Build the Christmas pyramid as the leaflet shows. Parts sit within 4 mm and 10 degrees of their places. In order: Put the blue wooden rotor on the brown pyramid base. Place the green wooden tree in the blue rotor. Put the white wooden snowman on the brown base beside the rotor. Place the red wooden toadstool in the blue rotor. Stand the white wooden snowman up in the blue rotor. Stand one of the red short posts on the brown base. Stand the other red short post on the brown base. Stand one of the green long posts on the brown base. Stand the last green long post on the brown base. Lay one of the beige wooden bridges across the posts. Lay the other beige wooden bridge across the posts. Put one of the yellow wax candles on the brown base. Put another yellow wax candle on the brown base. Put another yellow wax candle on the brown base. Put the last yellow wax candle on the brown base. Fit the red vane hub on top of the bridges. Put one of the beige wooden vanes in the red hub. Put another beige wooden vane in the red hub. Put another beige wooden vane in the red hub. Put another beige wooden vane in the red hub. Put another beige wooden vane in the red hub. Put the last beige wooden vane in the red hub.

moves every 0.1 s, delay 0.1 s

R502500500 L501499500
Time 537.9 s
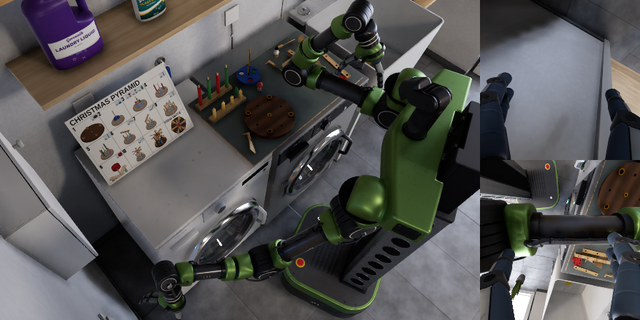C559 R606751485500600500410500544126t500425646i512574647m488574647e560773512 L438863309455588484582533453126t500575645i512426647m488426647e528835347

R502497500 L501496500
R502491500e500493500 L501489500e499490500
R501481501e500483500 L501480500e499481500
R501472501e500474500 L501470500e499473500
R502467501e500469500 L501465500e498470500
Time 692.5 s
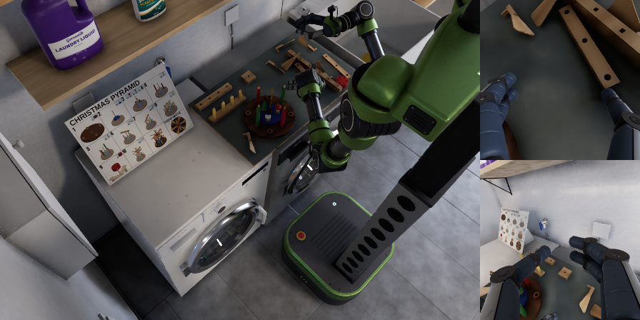C559 R561756552402517514514500599026t500478646i512521647m488521646e654784492 L573829539480580557598521505120t500569646i512432647m488432646e580783421

L499483499
L502473498
L502469498
L502471499
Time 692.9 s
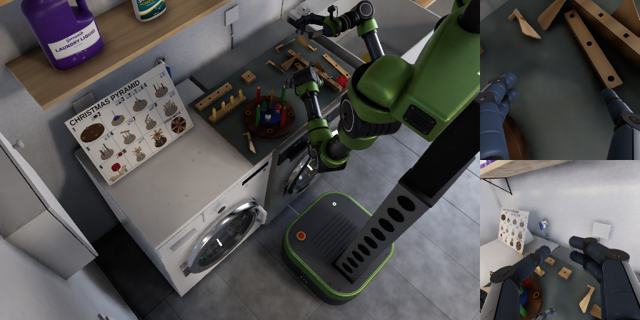C559 R561756552402517514514500599026t500478646i512521647m488521646e654784492 L571825539480580557598521505120t500569646i512432647m488432646e580783422

L501480499
hold
L500495499
hold
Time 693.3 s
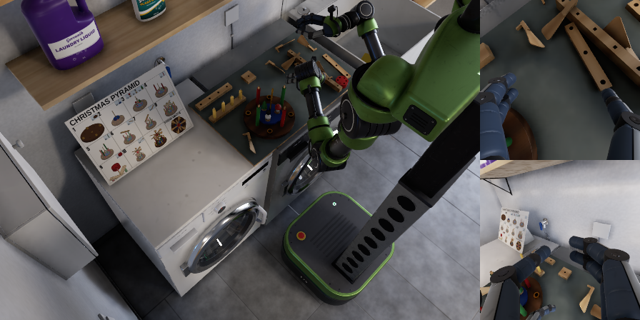C559 R561756552402517514514500599026t500478646i512521647m488521646e654784492 L572818539480580557598521505120t500569646i512432647m488432646e580783422

hold
hold
L503501507
L506503516
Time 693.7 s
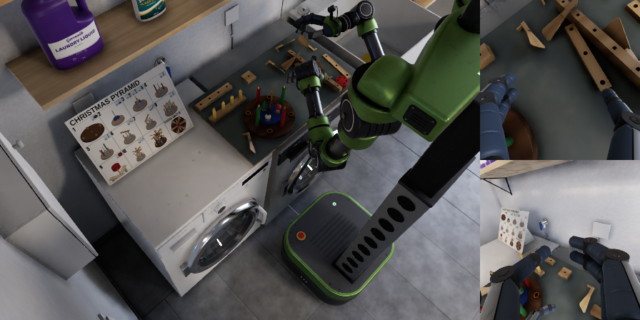C559 R561756552402517514514500599026t500478646i512521647m488521646e654784492 L572818539480580556598521505120t500569646i512432647m488432646e580782423

L510506526
L512508532
L511513530
L509518524
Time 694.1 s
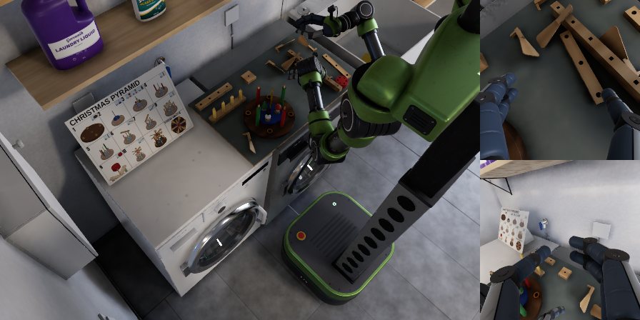C559 R561756552402517514514500599026t500478646i512521647m488521646e654784492 L575821549480580556598521505120t500569646i512432647m488432646e580780431

L505523515
L502525506
L496520497
L490512491
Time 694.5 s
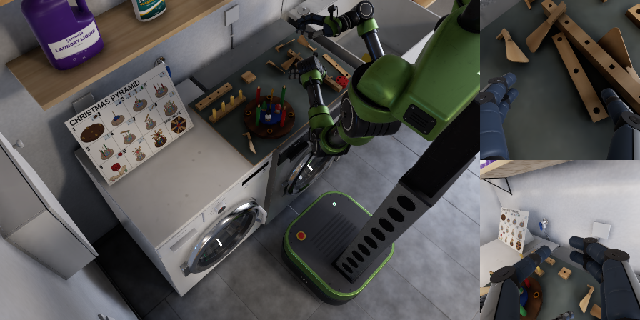C559 R561756552402517514514500599026t500478646i512521647m488521646e654784492 L576827553480580556598521505120t500569646i512432647m488432646e580779434

L485505488
L483501486
L482500486
L483499487
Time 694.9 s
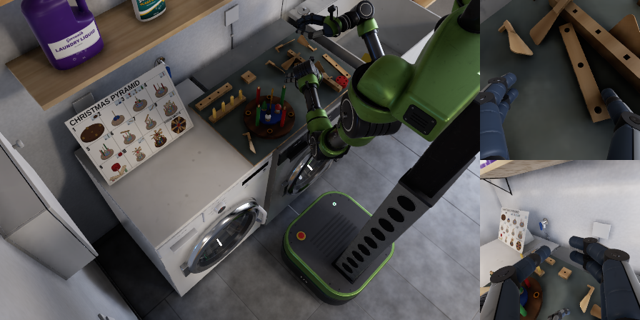C559 R561756552402517514514500599026t500478646i512521647m488521646e654784492 L571829549480580557598521505120t500569646i512432647m488432646e579780431

L488497491
L495493495
L500483498
L502473499
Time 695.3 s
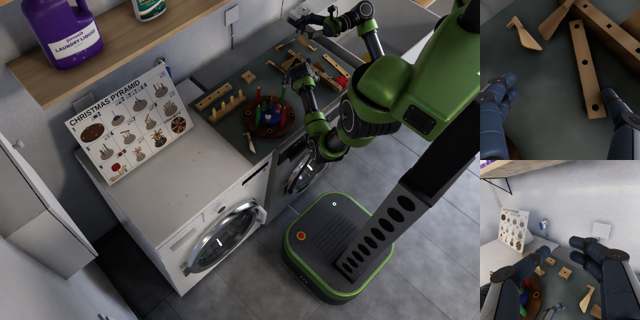C559 R561756552402517514514500599026t500478646i512521647m488521646e654784492 L568828547480580557598521505120t500569646i512432647m488432646e578780429

L502468500
L501471500
L500479499
L500488499
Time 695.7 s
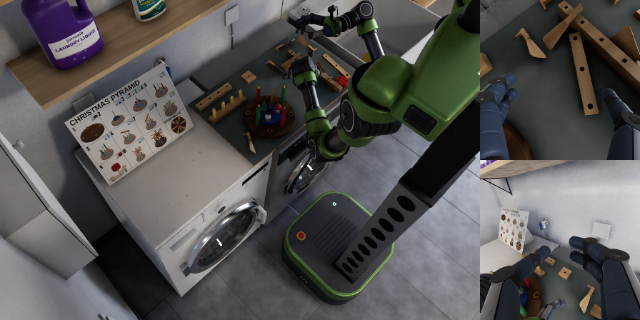C559 R561756552402517514514500599026t500478646i512521647m488521646e654784492 L569820547480580557598521505120t500569646i512432647m488432646e578780430

hold
hold
hold
hold
R503507498497503496500t500494500i500506500m500506500 L492496496
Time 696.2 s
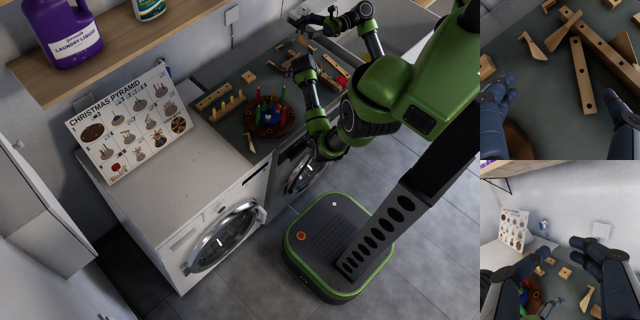C559 R561756552402517514514500599026t500478646i512521647m488521646e654784492 L569818547480580557598521505120t500569646i512432647m488432646e578780430

R505515499493506492500 L482492492500499500500
R508525499488511487500 L466485486501497499500
R509531499484516482500 L452480481502494498500
R511537498481519478500 L440474476503491498500
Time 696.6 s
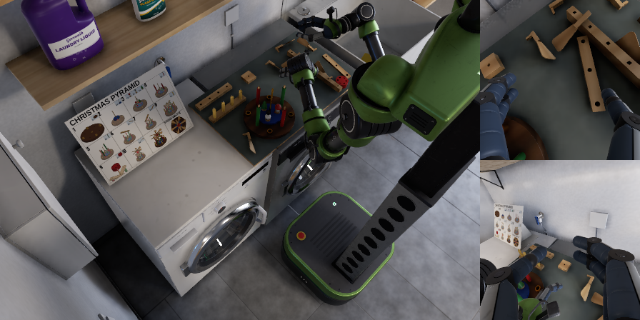C559 R562761552405527518521506598037t500472646i512526647m488526647e655784490 L563815545479580556598520507120t500569646i512432647m488432646e577780429

R512539499479521476500 L433471473503489498500
R513542499478521476500 L429470470504487497500
R513543500478522476500 L428470468504485497500
R514545500478522475500 L428472466505482496500
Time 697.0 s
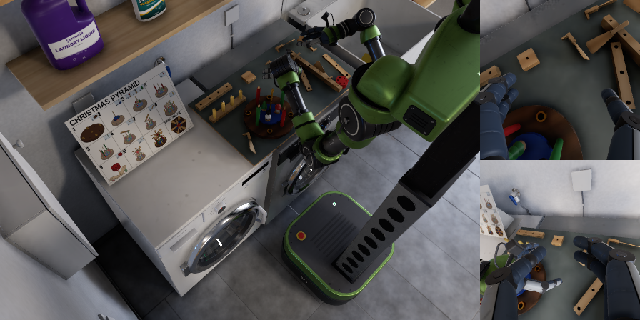C559 R566774552421554528544518588038t500472646i512527647m488527647e657785485 L543807537475579557597517519120t500569646i512432647m488432646e573781425

R514546499478522475500 L428474464506480497500
R514547499478522475500 L429480461508477496500
R513548500478522475500 L430487457509476497500
R513549500478522475500 L432497453510474496500
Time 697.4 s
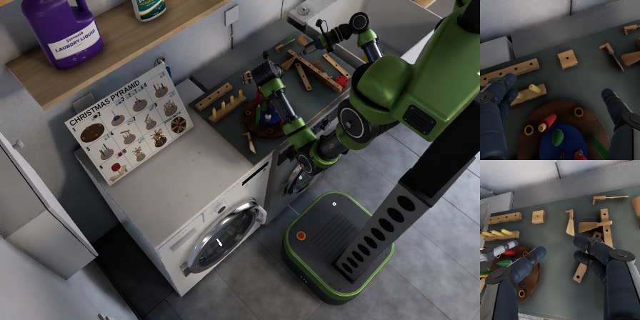C559 R571790553445579528568522570038t500472646i512527647m488527647e658785484 L521800526467576556591511539120t500569646i512432647m488432646e569782421

R513550500478522475500 L436507451510474497500
R514551500478522475500 L444518452508477497500
R513550500478522475500 L453524456507481498500
R511547500479521476500 L465525464505487499500
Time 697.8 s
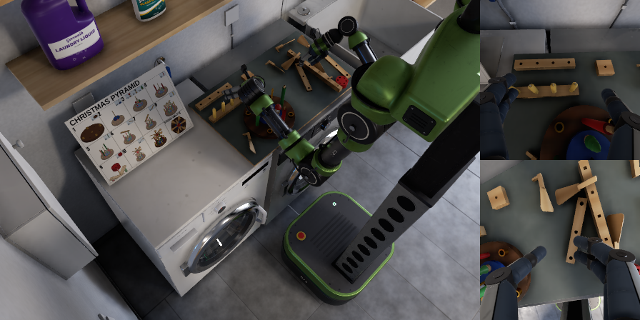C559 R575806553474595517586515548038t500472646i512527647m488527647e655785486 L501802511456572553578503562120t500569646i512432647m488432646e571784412

R509542500481519478500 L476521473
R506536500486514484500 L486514483501496500500
R504528500
R502518499
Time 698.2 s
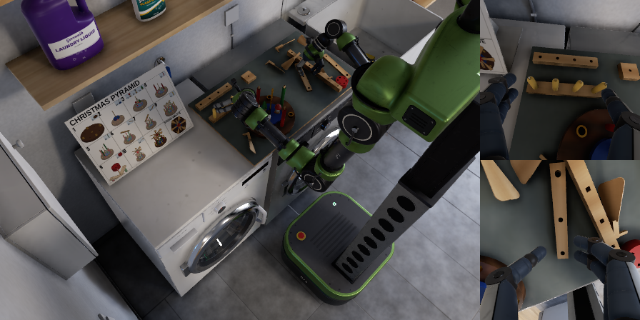C559 R578819553498600501596502529038t500472646i512527647m488527647e650783492 L494808503452571551573500569120t500569646i512432647m488432646e573785408

R501509499
hold
hold
hold
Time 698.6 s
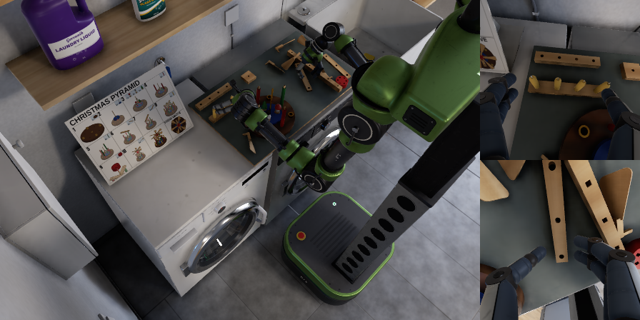C559 R579822553500600500596500527038t500472646i512527647m488527647e649783492 L493809503451571551572500569120t500569646i512432647m488432646e573785407

hold
hold
R501499500 L501499500
hold
R501499501
L501499500
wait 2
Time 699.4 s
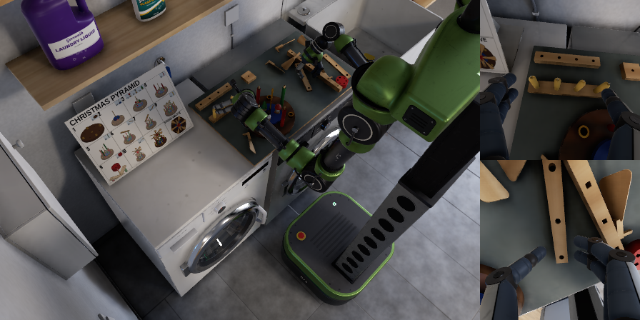C559 R579822553500600500596500527038t500472646i512527647m488527647e649783492 L493809503451571551572500569120t500569646i512432647m488432646e573785407

R501500499
hold
R501503499
R501509499
R501516499
R501522499
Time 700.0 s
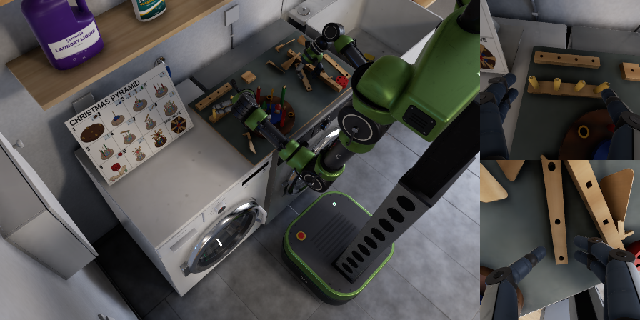C559 R579825553500600500596500527038t500472646i512527647m488527647e650783492 L493809503451571551572500569120t500569646i512432647m488432646e573785407

R500523500
R500522500
R500517500
R501511499
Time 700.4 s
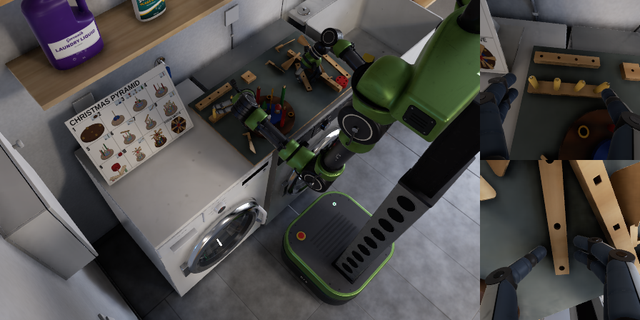C559 R579831553500600500596500527038t500472646i512527647m488527647e650783491 L493809503451571551572500569120t500569646i512432647m488432646e573785407

hold
hold
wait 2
Rt500509500i500492500m500492500
Rt500512500i500488500m500488500
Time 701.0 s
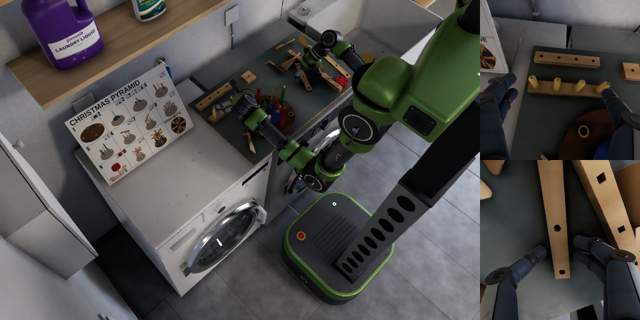C559 R578832553500600500596500527038t500472646i512527646m488527646e650783491 L493809503451571551572500569120t500569646i512432647m488432646e573785407

Rt500513500
Rt500508499i500495500m500496500
Rt500510497i500496499m500496499
Rt500515494i500492497m500492497
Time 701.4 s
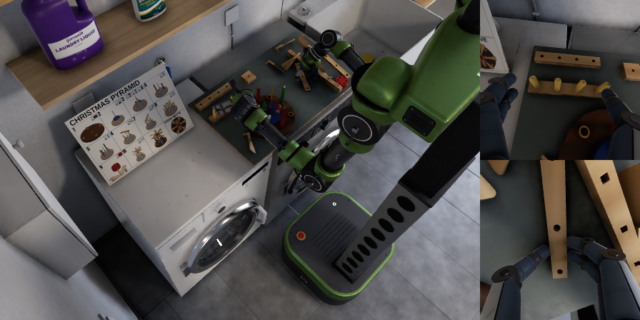C559 R578832553499600500596501527023t500478647i512518647m488517647e650783491 L493809503451571551572500569120t500569646i512432647m488432646e573785407

Rt500518493i500489496m500489496
Ri500489496
Rm500489496
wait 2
R503493499
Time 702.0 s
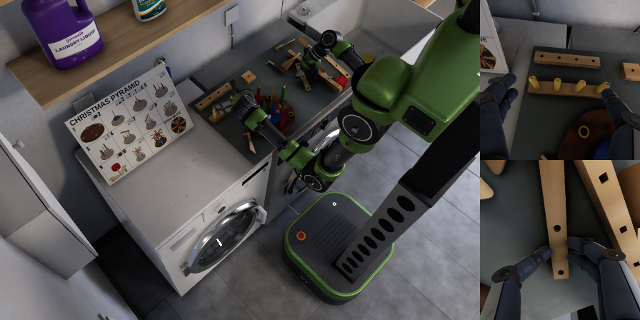C559 R578832553499600500596501527019t500480645i512517646m488516646e650783491 L493809503451571551572500569120t500569646i512432647m488432646e573785407

R502485498
R498475491500499500500
R493467483501498501500
R487459470501496501500
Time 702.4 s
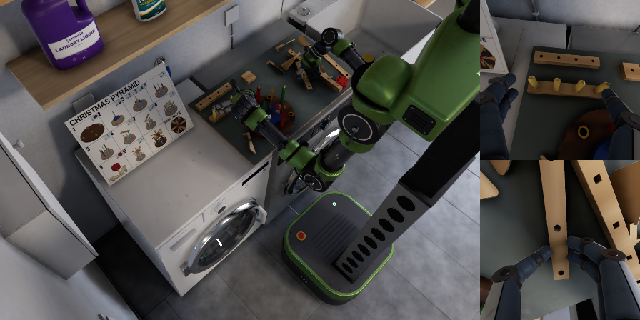C559 R578827551499600500596501528019t500481645i512517646m488516646e650783491 L493809503451571551572500569120t500569646i512432647m488432646e573785407

R482451461501495501500
R476445453501494502500
R472442450501493502500
R469442448501491502500
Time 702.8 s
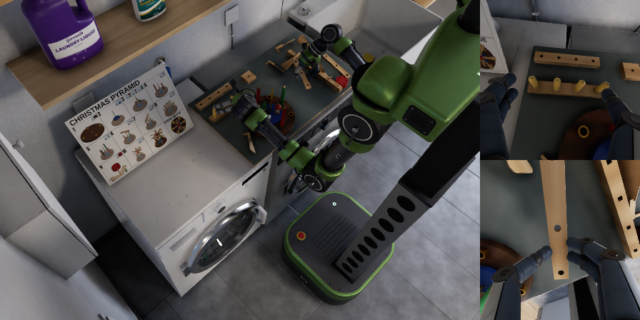C559 R573814541498600501595501533019t500481645i512517646m488516646e650784489 L493809503451571551572500569120t500569646i512432647m488432646e573785407

R467443448500490501500
R464445447500488501500
R461447446500486500500
R459451444499484499500t500514495i500489496
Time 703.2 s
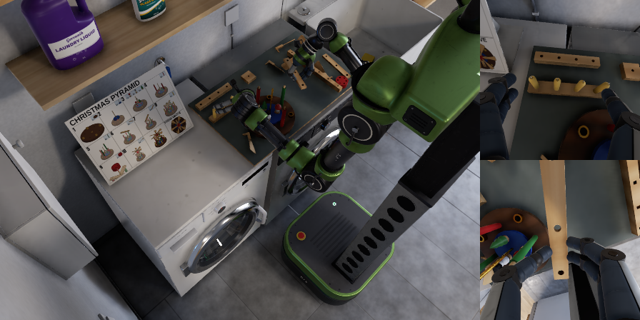C559 R561795523497600502590502544019t500481645i512517646m488516646e641782489 L493809503451571551572500569120t500569646i512432647m488432646e573785407

R458454443499482499500
R458461443499481498500
R461468446499481498500
R468479454499483498500
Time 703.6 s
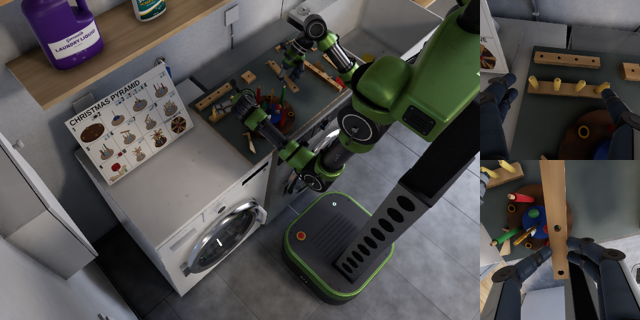C559 R548782506498600501579501561019t500481645i512517646m488516646e627777489 L493809503451571551572500569120t500569646i512432647m488432646e573785407

R477489465499486498500
R486502478499491499500
R494510488
R499511495
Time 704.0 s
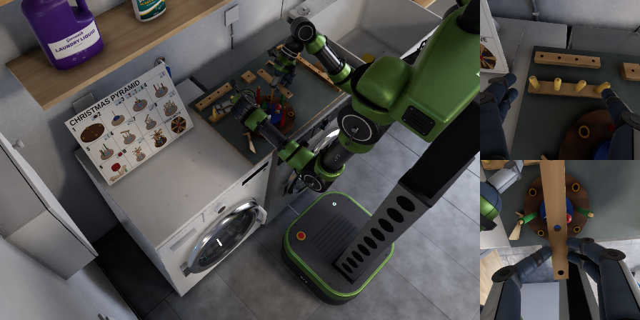C559 R542780497500600500572499570019t500481645i512517646m488516646e622775488 L493809503451571551572500569120t500569646i512432647m488432646e573785407

hold
R501503500
hold
hold
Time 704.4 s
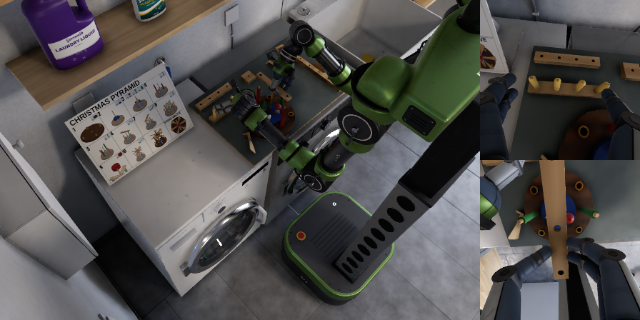C559 R542783496500600500571500570019t500481645i512517646m488516646e622775487 L493809503451571551572500569120t500569646i512432647m488432646e573785407

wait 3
R502500499
hold
hold
R502500500500499500500
R502501500500498501500
R501502500
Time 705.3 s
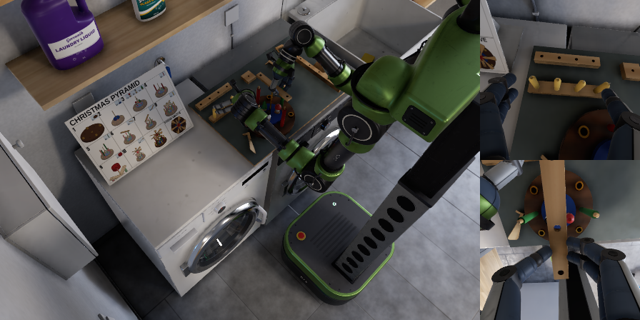C559 R542783496500600500571500570019t500481645i512517646m488516646e623775487 L493809503451571551572500569120t500569646i512432647m488432646e573785407

R501504500499498501500
R501505500i500488495m500488495
R501507500
R501507500500500500500
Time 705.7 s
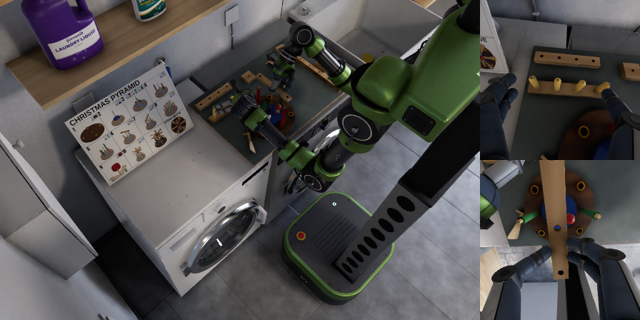C559 R542784497499600499570501572019t500481645i512517646m488516646e623776487 L493809503451571551572500569120t500569646i512432647m488432646e573785407

R501507500
R501507500
R501507500
R501507500
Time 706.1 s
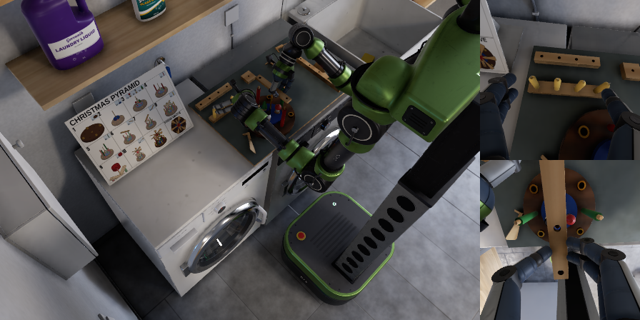C559 R542786497500600499570501572019t500481645i512516646m488516646e624776487 L493809503451571551572500569120t500569646i512432647m488432646e573785407

R502507499
R502507499
R502508499
R501508500
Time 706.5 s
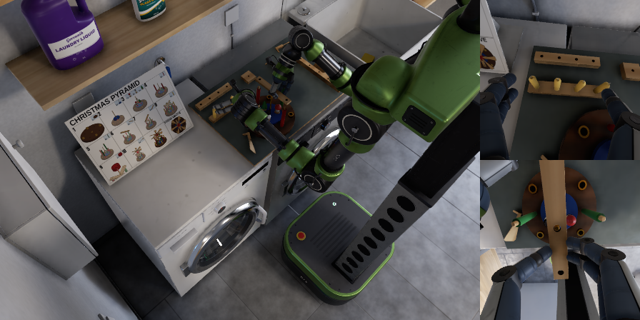C559 R542789497499600499570501572019t500481645i512516646m488516646e625777487 L493809503451571551572500569120t500569646i512432647m488432646e573785407

R501508500
R501507500
R501507500
R501507500
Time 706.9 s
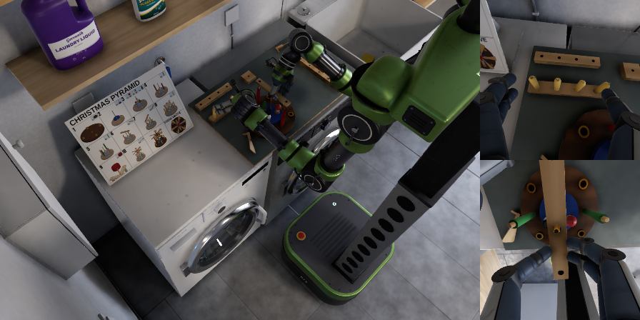C559 R542791497500600499570501572019t500481645i512516646m488516646e626777486 L493809503451571551572500569120t500569646i512432647m488432646e573785407

R501507499t500513496
R501507499
R501507499
R502507500
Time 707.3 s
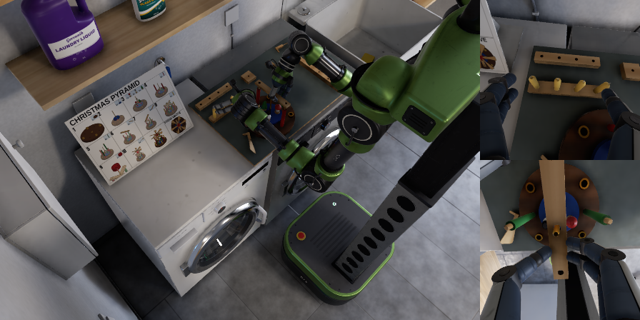C559 R542794497499600499570501572019t500480645i512516646m488516646e627778486 L493809503451571551572500569120t500569646i512432647m488432646e573785407

R502507500
R502507500
R501507499
R501507499
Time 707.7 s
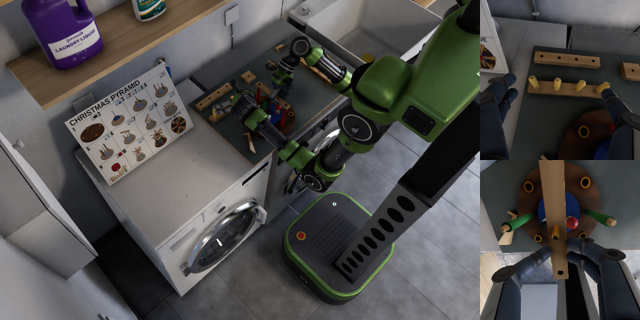C559 R542796497500600499570501572019t500480646i512516646m488515646e629778486 L493809503451571551572500569120t500569646i512432647m488432646e573785407

R501507499
R501507500
R501507500
R501506500
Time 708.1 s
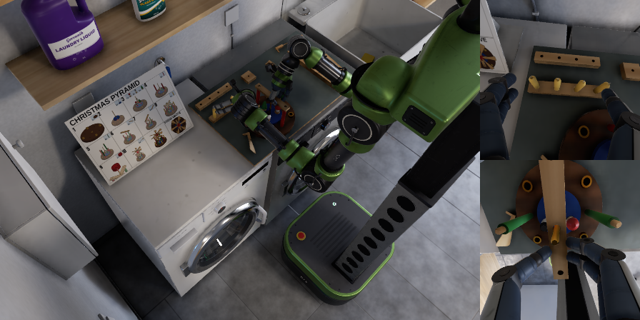C559 R542799497499600499570501572019t500480646i512516646m488515646e629779485 L493809503451571551572500569120t500569646i512432647m488432646e573785407

hold
hold
hold
Rt500511497i500492497m500491497 L494499500
R501499500t500504499i500497499m500497499 L486499501
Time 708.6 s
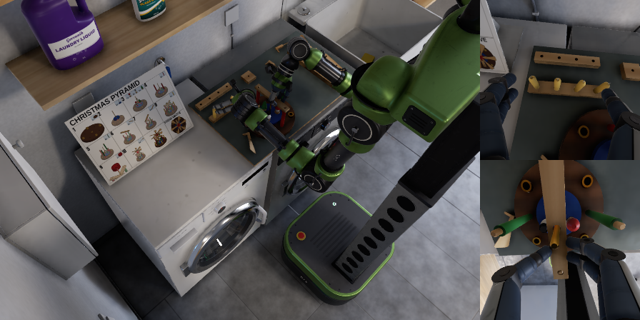C559 R542800497499600499570501572019t500480646i512516646m488515645e630779485 L493809503451571551572500569120t500569646i512432647m488432646e573785407

Rt500499500i500501500m500501500 L476499501
Rt500498500i500502500m500502500 L469499501
Rt500497500i500503500m500503500 L470499501
R501498499t500496500i500504500m500504500 L475499500
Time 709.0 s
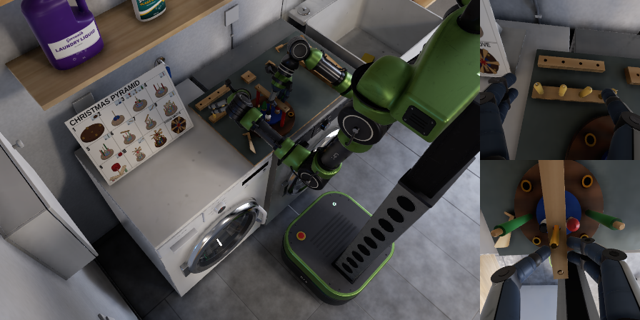C559 R542800497499600499570501572022t500478646i512518646m488517646e630779485 L487809503451571551572500569120t500569646i512432647m488432646e569784410

R502491499t500494499i500508500m500508500 L485499500
R502483499i500507501m500508501
R502474500t500497500
R503471500501499500500
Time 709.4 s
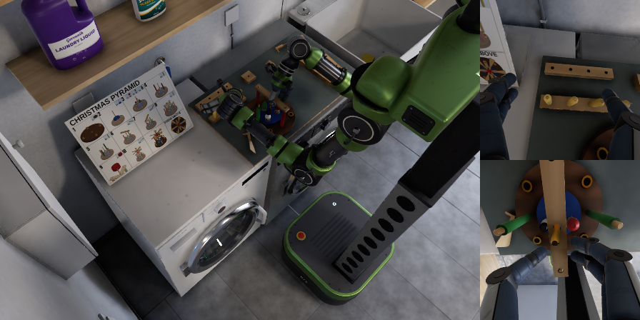C559 R542797497499600499570501572036t500472645i512525646m488525646e629778486 L481809503451571551573500569120t500569646i512432647m488432646e564783412

R506476502505497502500
R513485504510493504500i500501500
R524494509517487507500
R535501514523481509500
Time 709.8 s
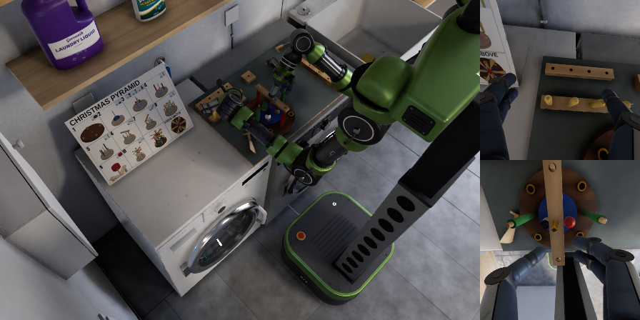C559 R543791498497600505567498575038t500471646i512526647m488526647e629779485 L481809503451571551572500569120t500569646i512432647m488432646e564783412

R542505519527477510500
R547508522529474509500
R548509525529473507500 L501499500
R548511527529472505500
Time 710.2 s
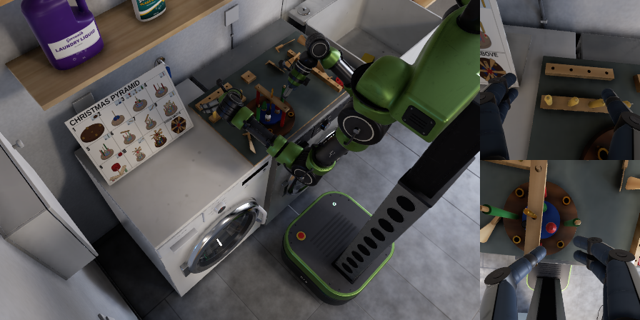C559 R553792503484595526551485585038t500471646i512527647m488526647e641783482 L481809503451571551572500569120t500569646i512432647m488432646e564783412

R546512528528471503500
R545512529528470501500
R544512530528469499500
R543512531527468496500
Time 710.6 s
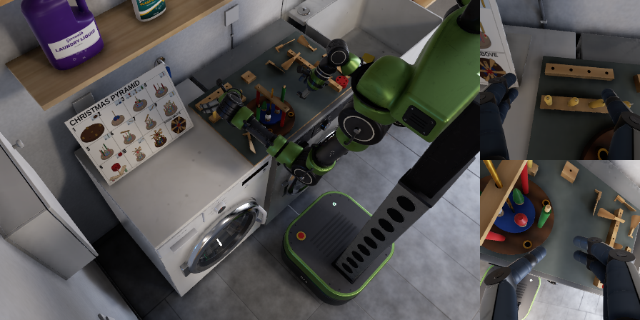C559 R568796514466581547523458588038t500471646i512527647m488526647e663786475 L481809503451571551572500569120t500569646i512432647m488432646e564783412

R542513531526468494500
R540513532525467492500
R539513532524467491500
R538512533523467489500
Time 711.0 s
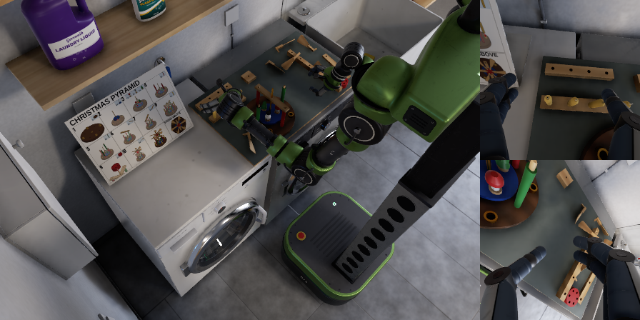C559 R579799523454571554496438578038t500471646i512527647m488526647e673785470 L481809503451571551572500569120t500569646i512432647m488432646e564783412

R537513533521467487500
R535513533520466485500
R534513533519466483500
R533512533517467482500
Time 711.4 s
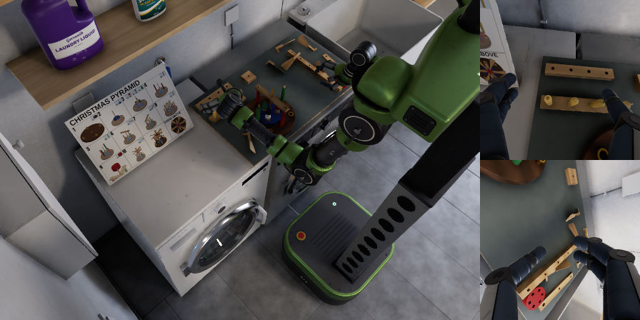C559 R590803533443564551464424554038t500471646i512527647m488526647e678784463 L481809503451571551572500569120t500569646i512432647m488432646e564783412

R532512534515467480500
R531512534514467478500
R531512534512468476500
R530512534510468475500
